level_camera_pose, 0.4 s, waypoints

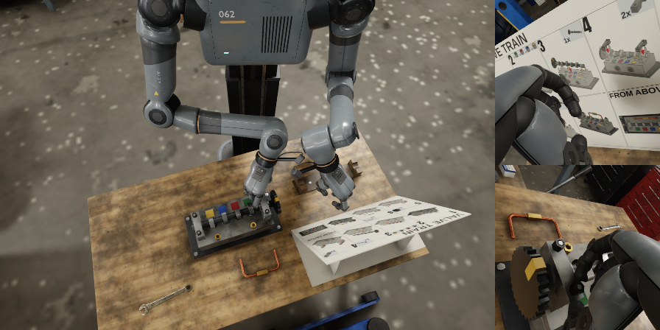R 36 890 319, 1 100 -1, -52 0 -86, 12, tips 17 26 107, 26 66 109, 6 43 75, -13 40 66. L 244 825 282, 1 100 -3, -76 2 65, 11, tips 17 -27 108, 26 -65 109, 6 -44 75, -13 -40 67. Base. Camera 1819, 0 90 43, 100 0 0
R509723330501600499448500414012t500500500i500500500m500500500r500500500 L561706321501600497424502565011t500500500i500500500m500500500r500500500 B500500500

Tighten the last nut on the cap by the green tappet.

R509723330501600500449500414013t500500501r500501499 Lt500501500m500500499
